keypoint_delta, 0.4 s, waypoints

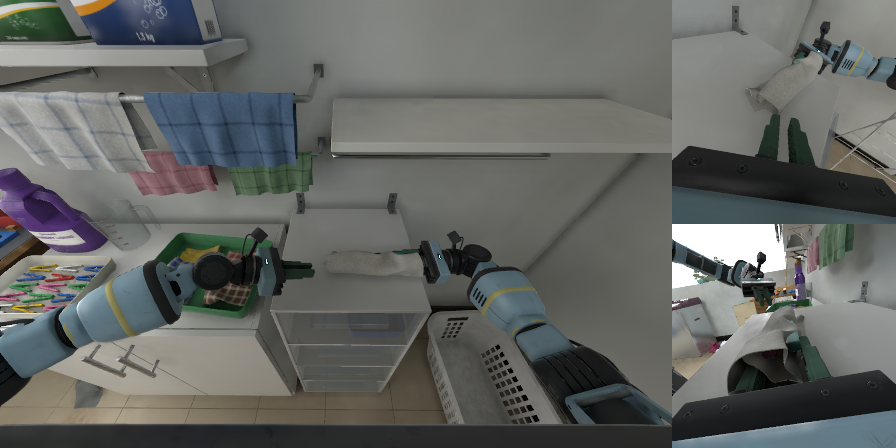R 170 497 382, -100 1 0, 0 -8 100, 41. L -70 464 331, 86 42 29, 37 -12 -92, 13. Base. Head 0 43. Camera 1398, 0 68 73, 100 0 0

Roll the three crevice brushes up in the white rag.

R499502499500496509500506493 L500500500 B500500500 E499500
